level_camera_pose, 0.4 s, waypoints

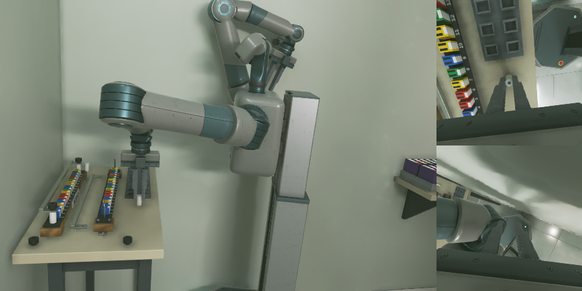R 238 129 1644, -32 94 8, 86 26 43, 30. L -237 514 1174, 0 100 0, 98 0 20, 17. Base. Camera 545, 2 25 97, 100 -9 0
R560532661468594508586526543030 L441629544500600500598500520017 B500500500

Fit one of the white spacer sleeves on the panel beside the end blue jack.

L440607541500600500598500520000
